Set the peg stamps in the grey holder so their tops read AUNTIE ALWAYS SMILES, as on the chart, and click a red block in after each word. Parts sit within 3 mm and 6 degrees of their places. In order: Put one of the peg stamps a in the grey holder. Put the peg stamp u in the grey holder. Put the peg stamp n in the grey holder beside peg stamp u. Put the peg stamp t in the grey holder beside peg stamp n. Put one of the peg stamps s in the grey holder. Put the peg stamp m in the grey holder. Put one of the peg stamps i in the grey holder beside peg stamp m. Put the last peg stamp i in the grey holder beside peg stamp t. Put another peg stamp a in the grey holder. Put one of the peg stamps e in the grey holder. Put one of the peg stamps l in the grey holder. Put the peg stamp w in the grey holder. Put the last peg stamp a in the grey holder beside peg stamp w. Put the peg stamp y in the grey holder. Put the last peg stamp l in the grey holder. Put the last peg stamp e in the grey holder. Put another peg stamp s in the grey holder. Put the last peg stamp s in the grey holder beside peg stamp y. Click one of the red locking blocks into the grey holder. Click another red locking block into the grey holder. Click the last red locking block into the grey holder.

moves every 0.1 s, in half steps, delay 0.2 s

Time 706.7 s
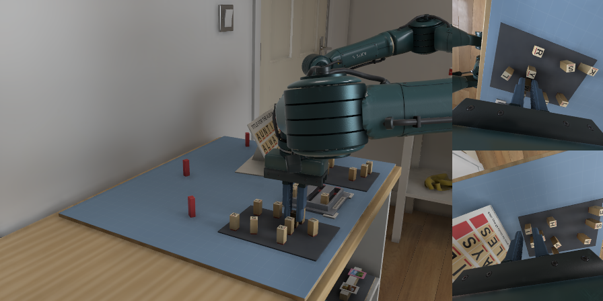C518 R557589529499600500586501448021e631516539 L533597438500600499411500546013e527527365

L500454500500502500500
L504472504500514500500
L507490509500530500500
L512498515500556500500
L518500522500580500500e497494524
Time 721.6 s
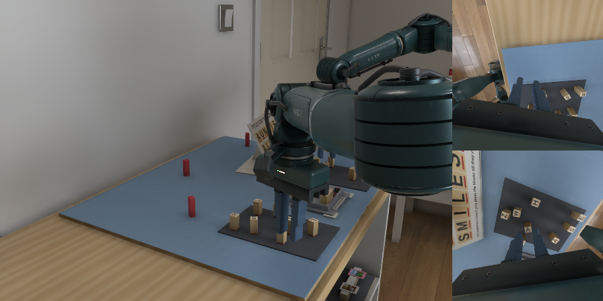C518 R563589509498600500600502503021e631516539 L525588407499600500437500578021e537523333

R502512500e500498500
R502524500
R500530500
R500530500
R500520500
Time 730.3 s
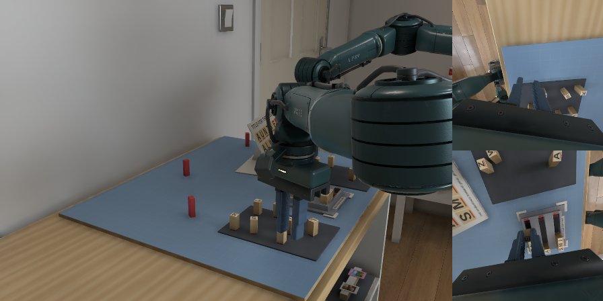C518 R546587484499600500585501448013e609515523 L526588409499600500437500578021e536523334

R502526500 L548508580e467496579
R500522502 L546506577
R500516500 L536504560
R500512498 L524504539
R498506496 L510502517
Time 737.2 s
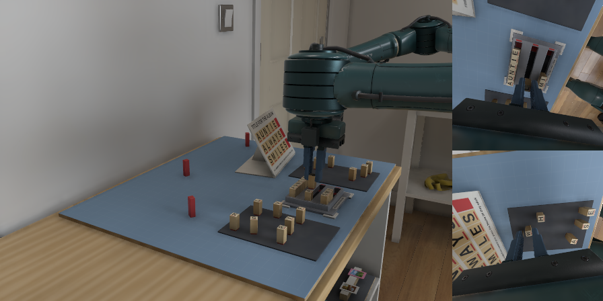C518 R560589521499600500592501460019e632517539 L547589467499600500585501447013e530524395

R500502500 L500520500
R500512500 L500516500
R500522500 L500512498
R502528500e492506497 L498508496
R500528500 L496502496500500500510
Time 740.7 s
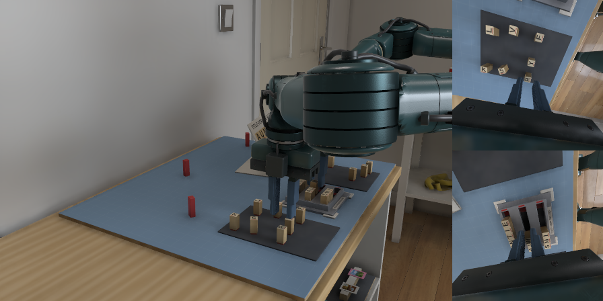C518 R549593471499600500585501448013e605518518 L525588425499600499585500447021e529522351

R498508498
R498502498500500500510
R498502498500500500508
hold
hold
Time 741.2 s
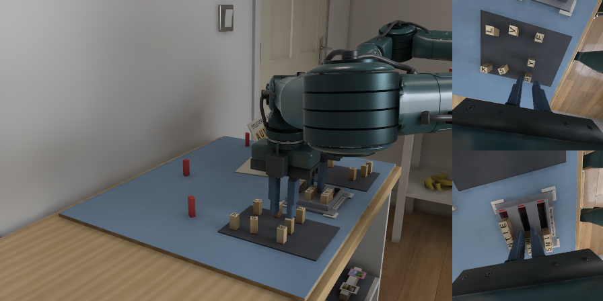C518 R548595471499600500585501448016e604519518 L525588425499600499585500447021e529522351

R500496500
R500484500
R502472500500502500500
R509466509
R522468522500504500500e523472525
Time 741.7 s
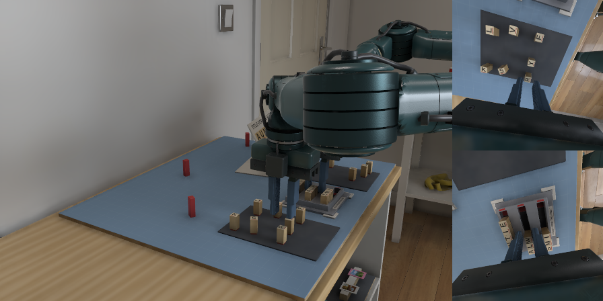C518 R548594471499600500585501448021e604519518 L525588425499600499585500447021e529522351

R543480545500508500500
R564494563500510500500
R576502577500512498500
R580504579500514498500
R578504577500512500500
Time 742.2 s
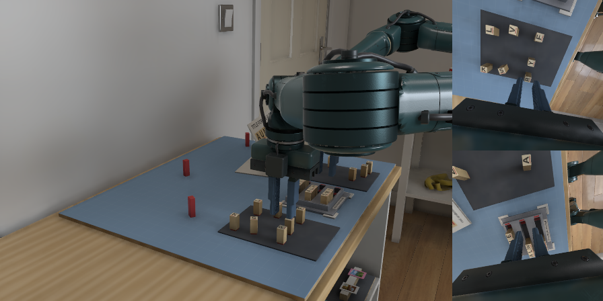C518 R557588479498600500582501443021e613513527 L525588425499600499585500447021e529522351

R571504570500510500500
R553504552500508498500
R533502532500506498500
R514500516e517494506
Re504492500
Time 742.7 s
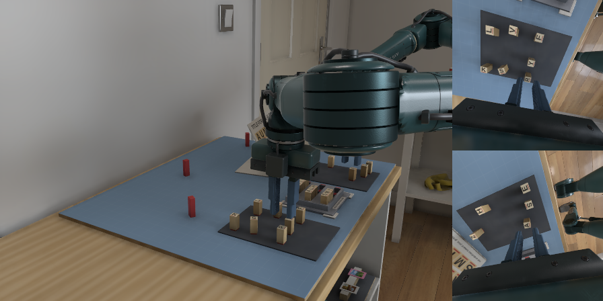C518 R576589498499600500576501435021e635513540 L525588425499600499585500447021e529522351

hold
hold
R500512500
R500524500
R500530500
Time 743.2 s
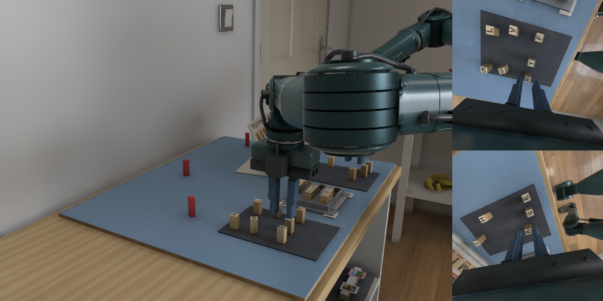C518 R578589500499600501575501434021e638512541 L525588425499600499585500447021e529522351

R500530500
R500522500
R500512500
hold
hold
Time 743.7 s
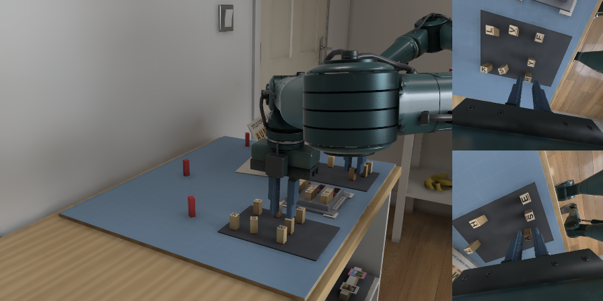C518 R578596500499600501575501434021e636516541 L525588425499600499585500447021e529522351

R500500500500500500479
hold
hold
hold
R498500500
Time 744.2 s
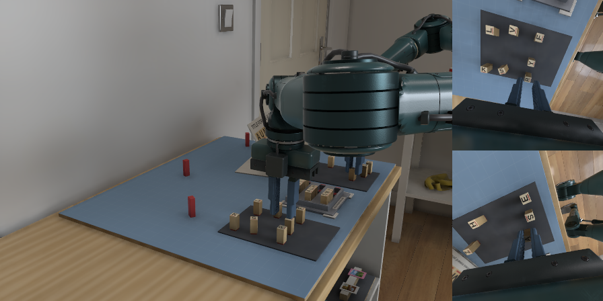C518 R578596500499600501575501434013e636516541 L525588425499600499585500447021e529522351

R489496491
R478490478500496500500
R458484459500492500500
R440478443500490500500
R427474430500488500500
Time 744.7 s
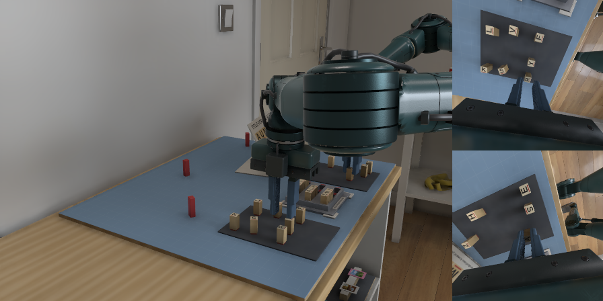C518 R575595497499600501576501436013e633516540 L525588425499600499585500447021e529522351

R425472428500486500500e423488445
R427472430500488500500e424488438
R433474434500488502500e436492441
R451482452500492502500
R467488470500494502500
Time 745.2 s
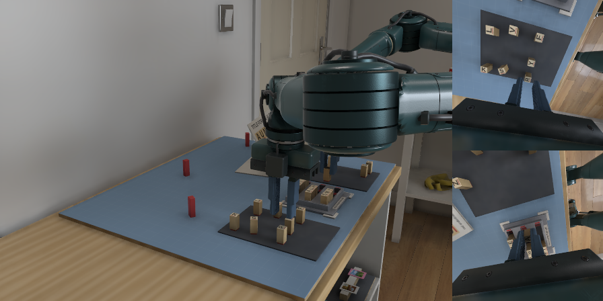C518 R556588479500600500583500444013e613514527 L525588425499600499585500447021e529522351

R483494486
hold
hold
hold
hold
R502512502
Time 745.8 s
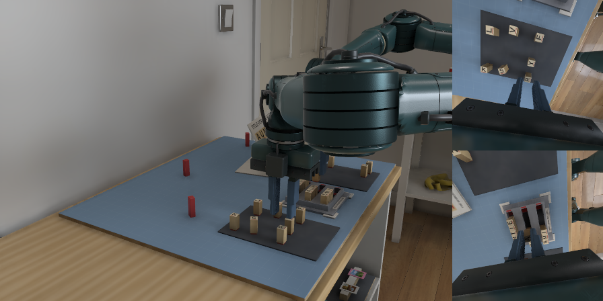C518 R550586473499600500585501448013e606513520 L525588425499600499585500447021e529522351

R502526502
R502532502
R500530500
R498524500
R500520498
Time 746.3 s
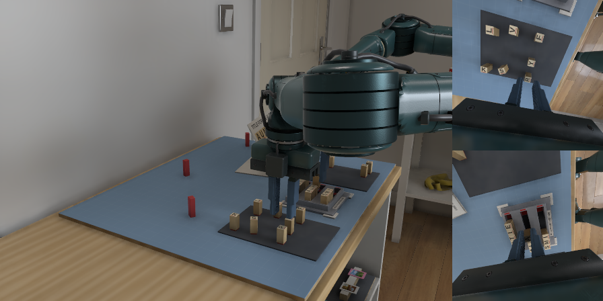C518 R550591474499600500585501448013e606516520 L525588425499600499585500447021e529522351

R500516498
R500514498
R498508498
R496502496498500500510
R496500496498500500508
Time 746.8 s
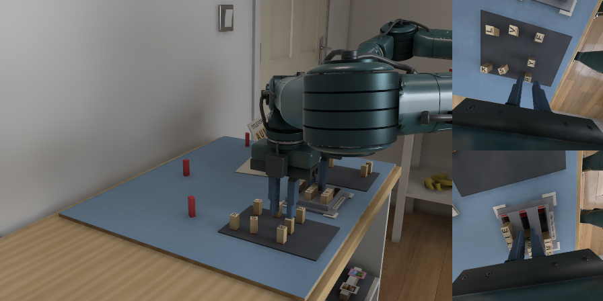C518 R550595473499600500585501448013e605518519 L525588425499600499585500447021e529522351

hold
hold
R500498500
R500484500
R502470502 L502502502
R513462511 L510508517
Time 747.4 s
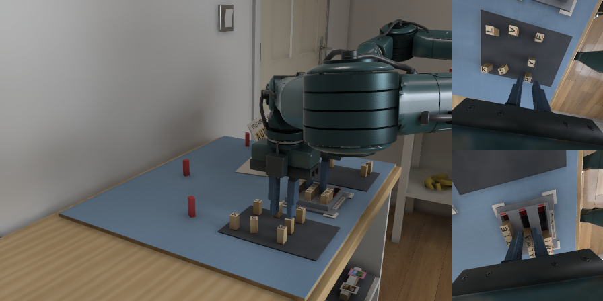C518 R549595472499600500585500448021e605519519 L525588425499600499585500447021e529522351

R527464525 L519516532
R549478550 L522520541
R571492570 L522522539
R586500582e587488568 L516526524
R591500586e600486565 L505530509
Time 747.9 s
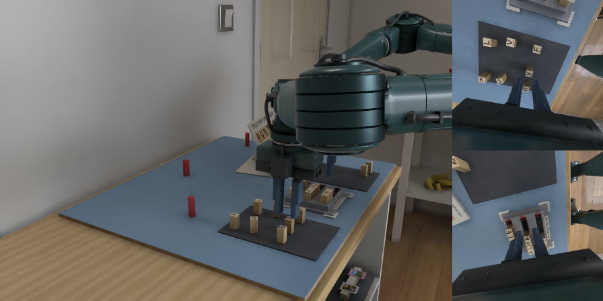C518 R555587478499600500585501448021e612514525 L528591431499600499585500447021e528523357

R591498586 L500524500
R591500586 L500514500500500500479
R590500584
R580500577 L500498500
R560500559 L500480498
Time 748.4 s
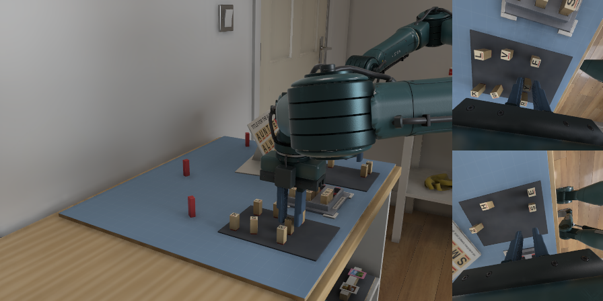C518 R579587500498600500585501448021e640512542 L530597434499600499585500447018e527526361

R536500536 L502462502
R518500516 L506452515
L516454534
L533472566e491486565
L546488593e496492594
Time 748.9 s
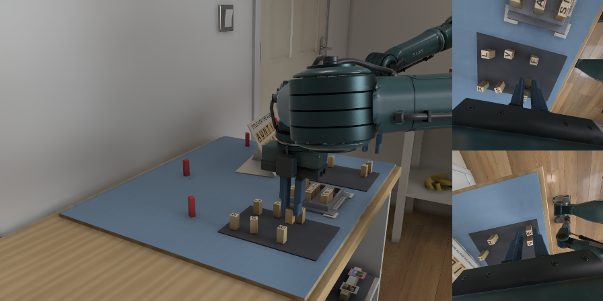C518 R593587513499600500585501448021e659514546 L531591435499600499585500447014e527523361

L557500609e503498617
L558500615e513502622
L556500613e522504617
L551500602
L540500577
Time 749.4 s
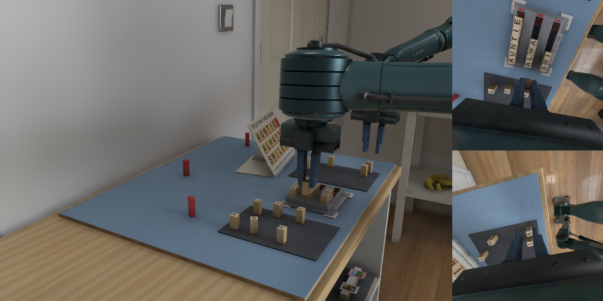C518 R593587514499600500585501448021e659514546 L543587459499600498585500447013e528522387

L525500549
R500500500 L512500523
hold
hold
hold
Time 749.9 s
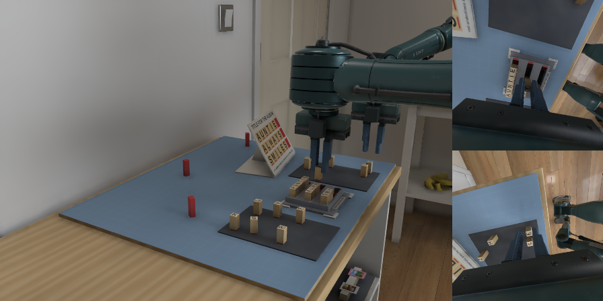C518 R593587514499600500585501448021e659514546 L553587476499600499585501447013e534523404

L500502500
L502506502
L502514502
L500522502
L500526500
L500528500
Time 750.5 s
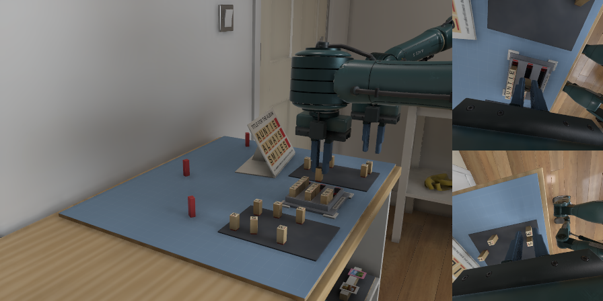C518 R593587514499600500585501448021e659514546 L553588477499600499585501447013e534524405

L500526500
L500522500
L500516500
L498512500
L496506496
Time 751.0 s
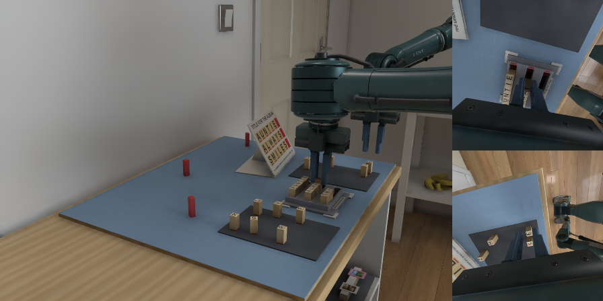C518 R593587514499600500585501448021e659514546 L553595477499600499585501447013e534528405

L497502494500500500510
L498502496500500500508
hold
hold
L498496500
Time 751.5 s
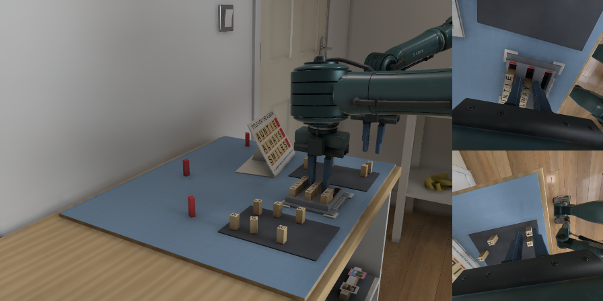C518 R593587514499600500585501448021e659514546 L552597476499600499585501447021e534529404

L498476500
L498454500e496472496
L489444493e493462489
L472448481
L445472466500498500500
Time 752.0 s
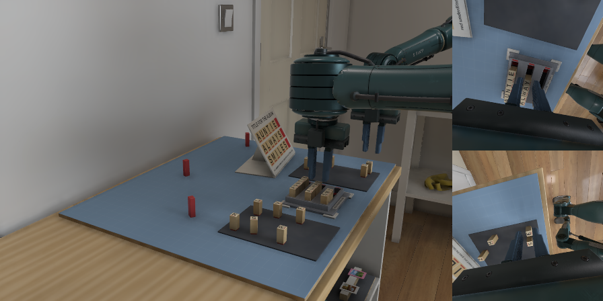C518 R593587514499600500585501448021e659514546 L552590476499600499585501447021e534526404

L425496452
L410512442500496500500
L406516440500496500500
L408520442500496500500e488508444
L415520447500496500500e491502451
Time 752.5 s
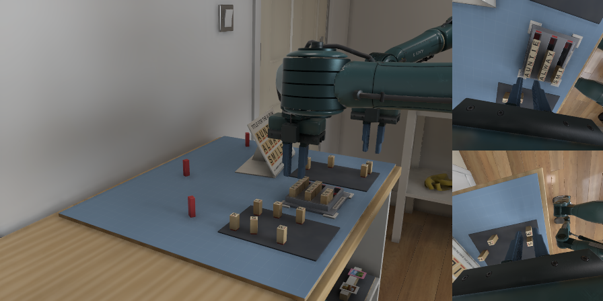C518 R593587514499600500585501448021e659514546 L534587465499600499586501449021e529523392

Re498494500 L436514461
L458508475
L481502490
L494504495
hold
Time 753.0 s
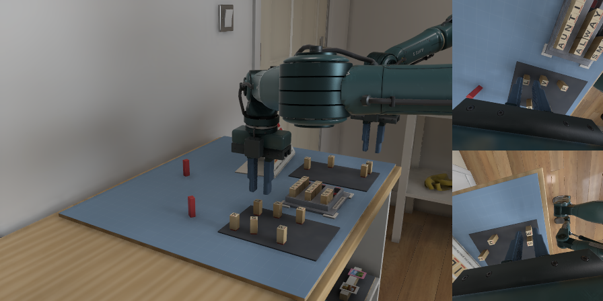C518 R593587514499600500585501448021e659513546 L517590454499600499587500450021e527523381

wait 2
L500512500
L500524500
L500530500
L500528500
L500520500
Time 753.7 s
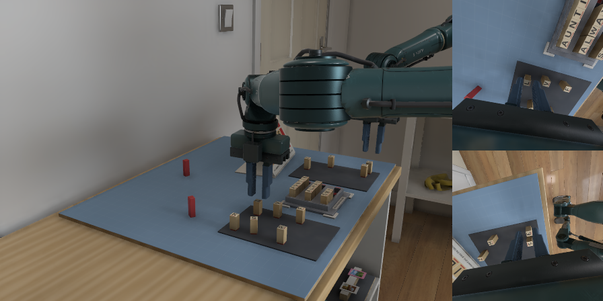C518 R593587514499600500585501448021e659513546 L517593454499600499587501450021e527525381

L500512500500498500479
hold
hold
hold
L500498500
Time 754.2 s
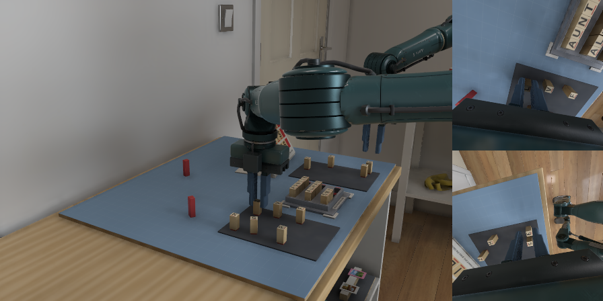C518 R593587514499600500585501448021e659513546 L516597454499600499587501451013e527527381

L500480500
L502460500
L515452506500502500500
L533454512
L562470523500502500500
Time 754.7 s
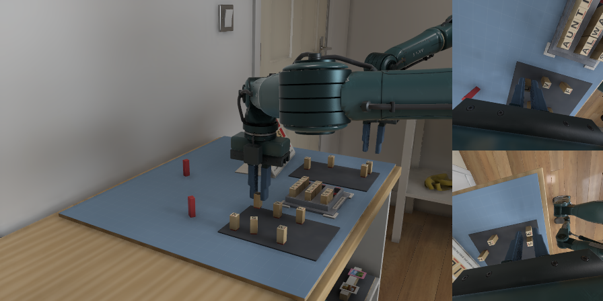C518 R593587514499600500585501448021e659513546 L517592454499600499587501451013e527525381

L589488532500502500500
L606500540500504500500
L612502542500504498500
L608500540500504498500e512498556
L601500535e514494558
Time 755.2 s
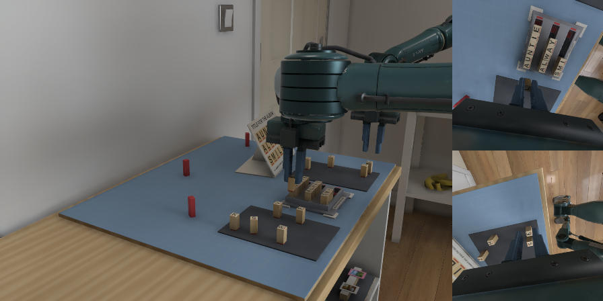C518 R593587514499600500585501448021e659513546 L538587462498600499586501449013e528523386

L574500526500502500500
L548500517
L521500508
L508500503
hold
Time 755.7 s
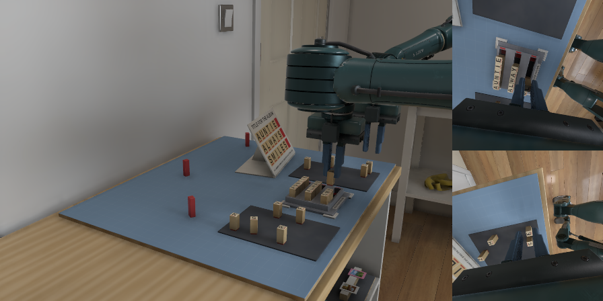C518 R593587514499600500585501448021e659514546 L558587468499600500585501447013e531522399

L500500500
L500502500
L500512500
L500524500500502500500
L500530500
R500502500 L500530500500500500500
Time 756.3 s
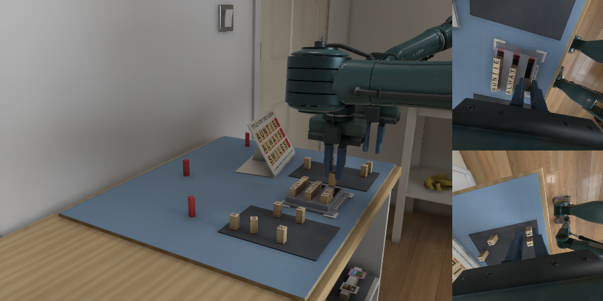C518 R593587514499600500585501448021e659514546 L558589469499600500585501447013e532523399

R500508500 L500526502
R500516500 L500520502
R495520491 L498516500
R492522485 L498514498
R493526489 L496508496
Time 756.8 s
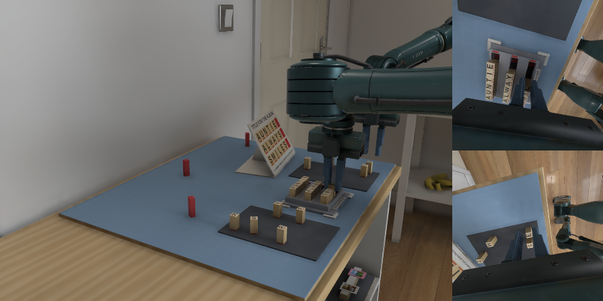C518 R593589513499600500585501448021e658514546 L559595469499600500585501447013e532527400

R498532496 L496502496500500500510
R500524500 L498500496500500500508
R500514500500500500479 L498496498
L500478500
R500498500 L498456500500502500500
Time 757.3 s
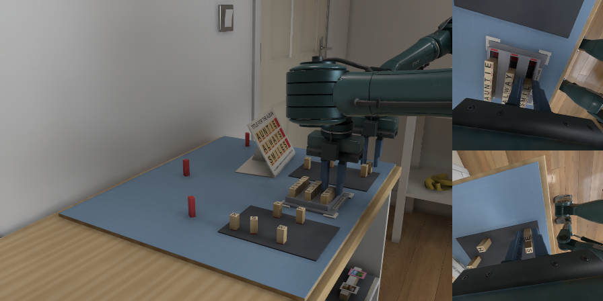C518 R592596511499600500585501448021e655517546 L558597468499600500585500447021e532528399

R500476500e500484498 L489444491500508500500
R498454498 L474446479500518500500
R491444489 L450470458500536500500
R480450476 L428494442500552500500
R461468454 L413508430498560500500e483498418
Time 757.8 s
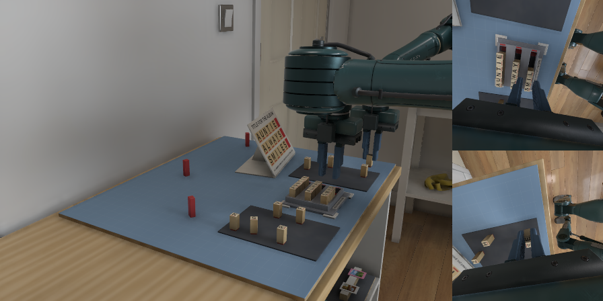C518 R591590511499600500585501448013e655514546 L554585465499600500579501439021e530522395

R447490434 L407514426498564500500e489498414
R438502423 L405514425500566500500e493502417
R435504417500500500500 L407516426500566500500e498504423
R433502414 L413514430500564502500e501500432
R431504414 L419514433500560502500
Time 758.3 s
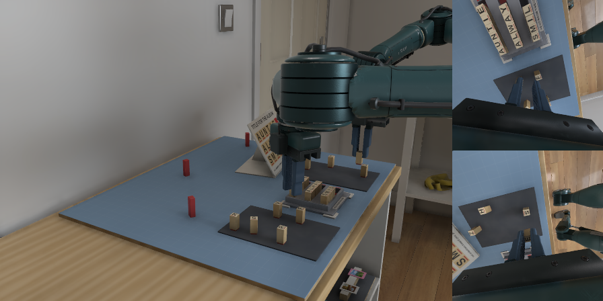C518 R579585496500600500585501448013e639511541 L530588447500600499534500406021e526522374

R434504420 L439510451500544500500
R442504425e426504444 L461506470500528500500
R456502443e447498454 L481502486500514500500
R474502465
R488500485
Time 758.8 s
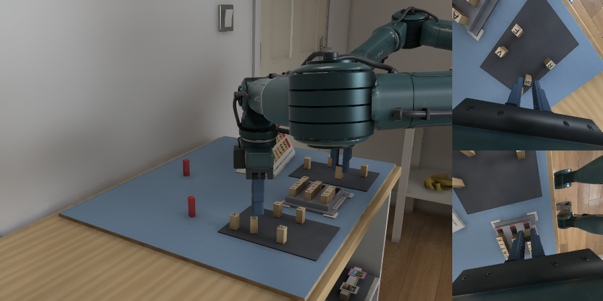C518 R562585474500600500585500448013e615512528 L514590434500600500494500400021e527523361

R494500495
hold
hold
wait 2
R500512502
R502524502
